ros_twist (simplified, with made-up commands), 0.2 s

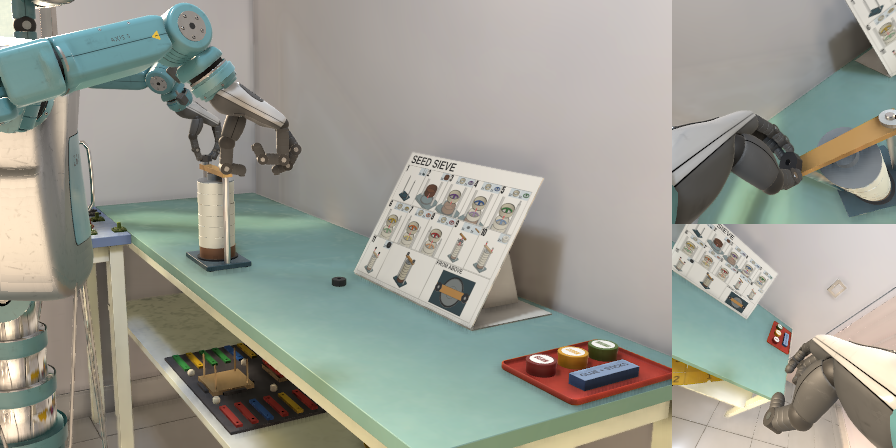R 410 -401 1099, 0 0 -100, 100 0 0, 21, tips 16 21 106, 17 72 107, 6 44 74. L 408 493 1022, 0 0 -100, -88 -48 0, 24, tips 16 -27 124, 24 -65 125, 6 -66 125. Base. Camera 251 -1492 1273, 24 95 -21, 97 -24 0

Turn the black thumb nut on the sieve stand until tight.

right_twist: {linear: {x: 0.000, y: 0.000, z: 0.000}, angular: {x: 0.00, y: 0.00, z: 0.00}}
right_gripper: {position: 0.022}
right_thumb: {thumb_x: 0.000, thumb_y: 0.000, thumb_z: 0.000}
right_index: {index_x: 0.000, index_y: 0.000, index_z: 0.000}
right_middle: {middle_x: 0.000, middle_y: 0.000, middle_z: 0.000}
left_twist: {linear: {x: -0.002, y: 0.000, z: -0.007}, angular: {x: 0.00, y: 0.00, z: -1.03}}
left_gripper: {position: 0.008}
left_thumb: {thumb_x: -0.005, thumb_y: 0.000, thumb_z: 0.000}
left_index: {index_x: 0.000, index_y: 0.000, index_z: 0.000}
left_middle: {middle_x: 0.000, middle_y: 0.000, middle_z: 0.000}
cmd_vel: {linear: {x: 0.000, y: 0.000}, angular: {z: 0.00}}
